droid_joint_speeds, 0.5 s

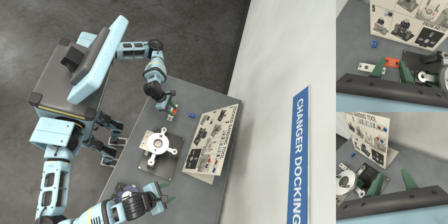R joints 105 83 -74 109 -83 54 -4, 529 -393 261, 62 37 -69, 50 -86 -1, 50. L joints 100 29 -82 120 -135 87 75, 508 53 171, 63 -15 -76, -23 -97 1, 39. Torso joints 458. Base. Camera 461 -457 1154, 2 45 -89, 99 12 8

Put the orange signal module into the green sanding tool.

[0.01, 0.00, 0.01, 0.00, 0.00, 0.01, 0.00, 0.54, 0.12, -0.61, -0.07, 0.05, 0.05, 0.44, 0.51, 1.00, -0.002, 0.000, 0.000, 0.000]
